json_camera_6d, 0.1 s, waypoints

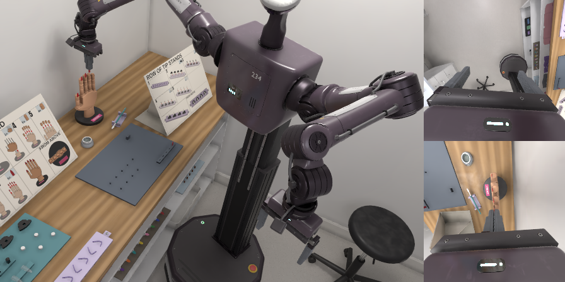R -521 -317 1662, -16 73 66, -87 -42 26, 1. L 158 229 898, -15 73 66, -71 -55 44, 110. Base. Camera 2064, 15 -73 -66
{"right": {"position": [-0.521, -0.317, 1.662], "rotation": [-0.471, 0.534, -0.702, -0.868, -0.423, 0.260], "gripper": 0.001}, "left": {"position": [0.158, 0.229, 0.898], "rotation": [-0.687, 0.403, -0.604, -0.710, -0.550, 0.441], "gripper": 0.110}, "base": [0.000, 0.000, 0.000]}

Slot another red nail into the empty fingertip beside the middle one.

{"right": {"position": [-0.520, -0.318, 1.662], "rotation": [-0.471, 0.535, -0.702, -0.868, -0.423, 0.260], "gripper": 0.000}, "left": {"position": [0.157, 0.229, 0.898], "rotation": [-0.687, 0.402, -0.605, -0.709, -0.551, 0.440], "gripper": 0.110}, "base": [0.000, 0.000, 0.000]}
